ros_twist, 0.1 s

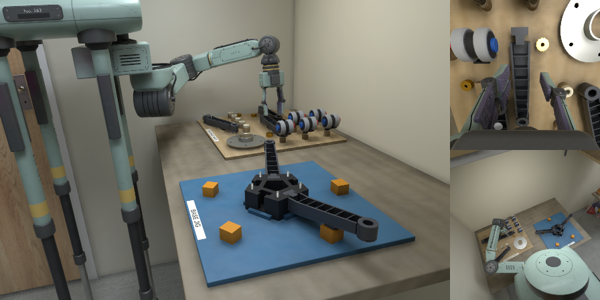R 678 116 102, 0 -14 -99, -100 2 0, 48. Base. Camera 181 -1066 419, 23 91 -35, 96 -26 -6

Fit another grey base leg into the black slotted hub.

twist: {linear: {x: 0.017, y: 0.042, z: -0.059}, angular: {x: 0.03, y: 0.02, z: 0.04}}
gripper: {position: 0.048}
cmd_vel: {linear: {x: 0.000, y: 0.000}, angular: {z: 0.00}}
